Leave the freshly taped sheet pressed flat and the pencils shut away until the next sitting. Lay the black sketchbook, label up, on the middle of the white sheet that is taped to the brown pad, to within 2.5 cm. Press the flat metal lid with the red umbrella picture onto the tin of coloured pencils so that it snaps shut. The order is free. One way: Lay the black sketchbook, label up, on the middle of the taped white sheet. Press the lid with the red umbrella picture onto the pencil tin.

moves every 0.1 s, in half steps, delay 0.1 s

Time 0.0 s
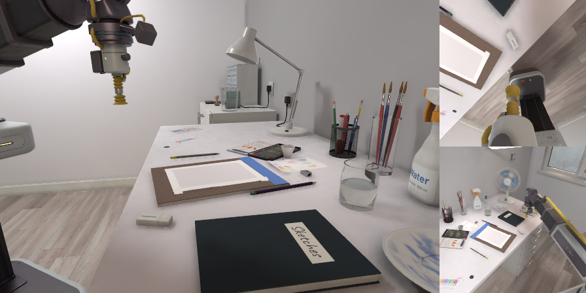C516 R458514366500600500458500409040e435472373

hold
R508504497
R518512490
R535524481
R554536473
R572546464
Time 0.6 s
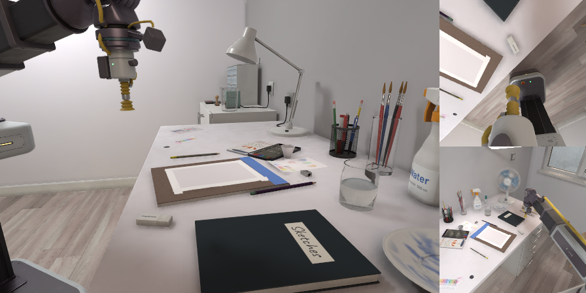C516 R464519363500600500458500409040e441475370

R583552458
R586556456
R589558457
R588558455
R588558455
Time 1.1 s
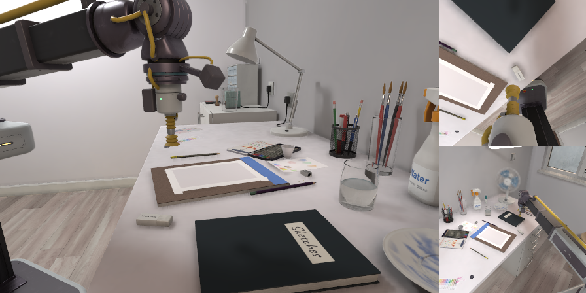C516 R486533352500600500458500409040e463487360

R586558456
R587558458
R587558458
R585558457
R575554461
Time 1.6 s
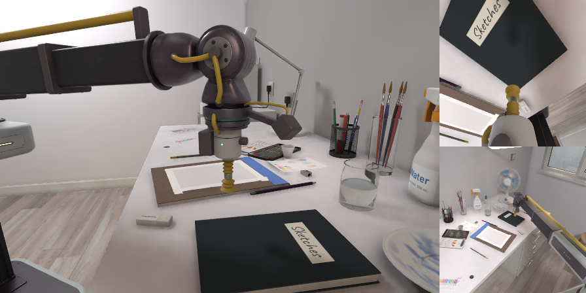C516 R509548341500600500458500409040e486500349

R564546466
R546534476
R532526483
R516512492
R506504498
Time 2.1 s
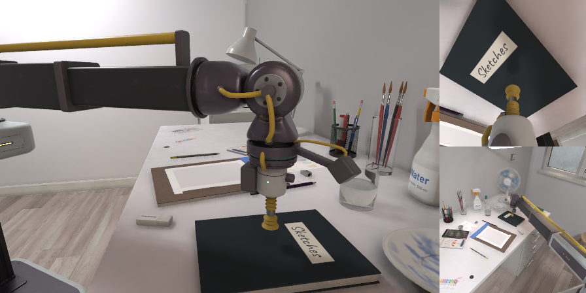C516 R520556335500600500458500409040e497508343

hold
hold
R500502500500500500460
R500512500
R501522502
R501528502
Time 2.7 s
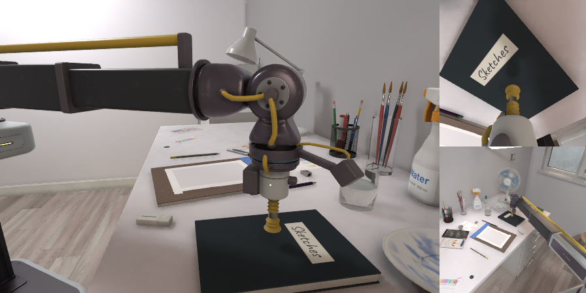C516 R520558335500600500458500409000e497510344

R500528500
R500522500
R500514500
hold
hold
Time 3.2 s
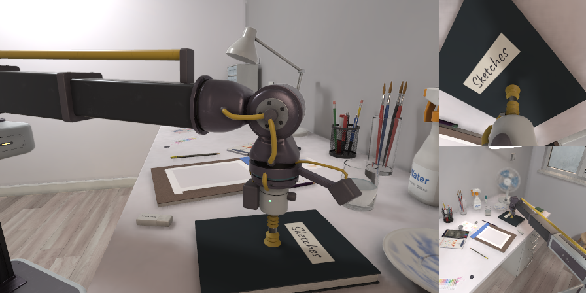C516 R520563335500600500458500409000e497513344

R500496500
R499482503
R497458509
R491442523
R481454554500498500500
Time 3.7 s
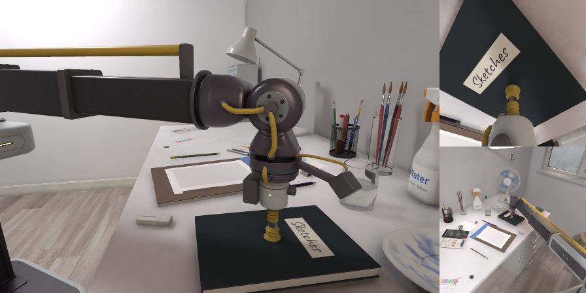C516 R520558336500600500458500409000e496507346

R472476584500496500500
R467492604500496500500
R465498606500494500500
R463498607502494499500
R463498607502494499500
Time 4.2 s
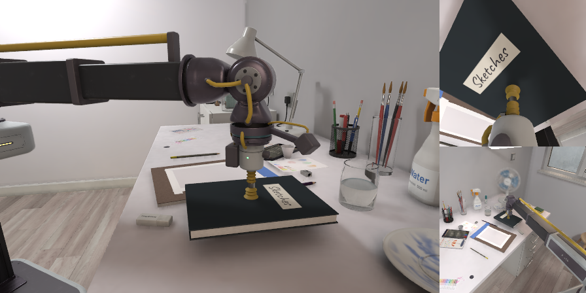C516 R512553359500600500462500408000e487505368

R465498606500494500500
R466500607500492500500
R465498606500492500500
R465498606500492500500
R467500604501494502500
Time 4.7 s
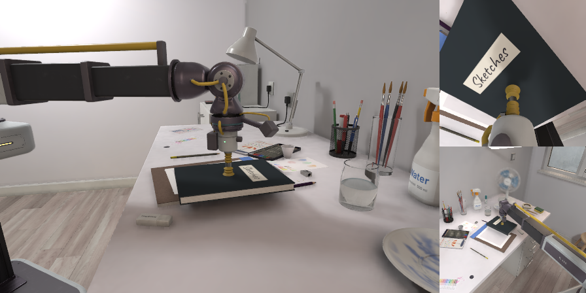C516 R503553386500600500468500405000e477505392

R468504599501494502500
R471510585500494500500
R475512570502494499500
R484512547502496499500
R490508528
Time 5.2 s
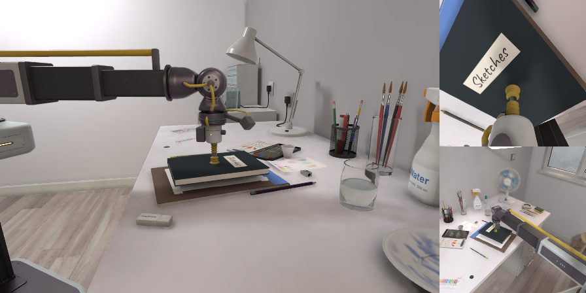C516 R496555408500600500473500404000e470507410

R496504515
hold
hold
hold
R499508503
R499516506500498500500
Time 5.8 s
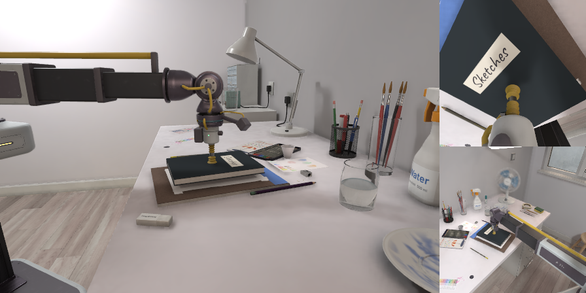C516 R495557411500600500473500404000e470508411

R499518503
R500514500
R500510500
R500508500500500500530
hold
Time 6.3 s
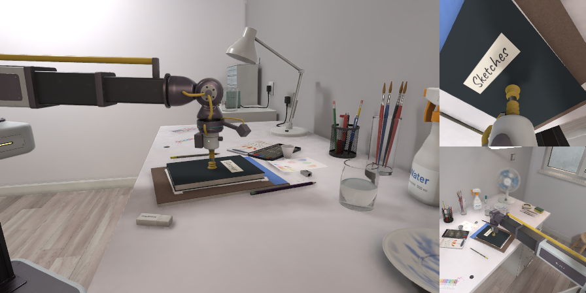C516 R495560412500600500474500403000e470511412

hold
R500506500
hold
hold
hold
R500486500
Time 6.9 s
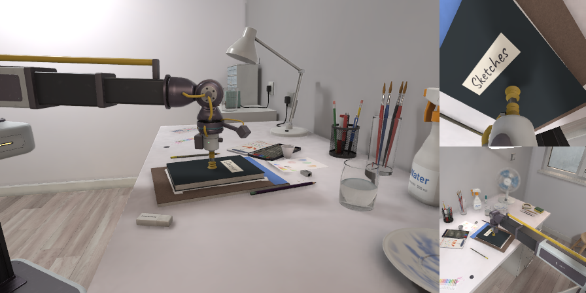C516 R495561412500600500474500403040e470511412

R501470502
R504446509
R511434524
R527444554
R540466581
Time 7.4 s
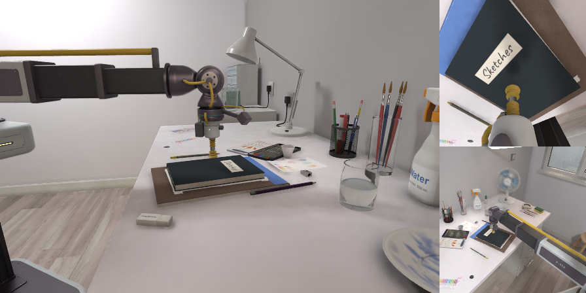C516 R496550415500600500474500403040e472501416

R550486599
R549494602
R549500602
R549500602
R551500601
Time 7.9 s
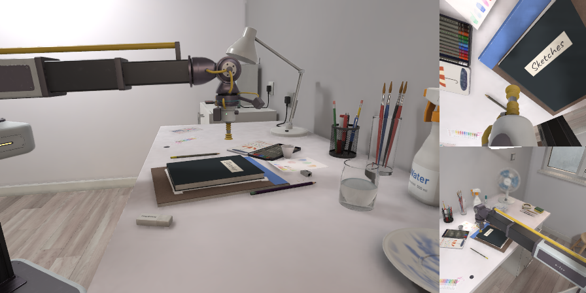C516 R509547440500600500474500403040e485499439

R551500601
R549504602
R548510600
R548522596
R545536588
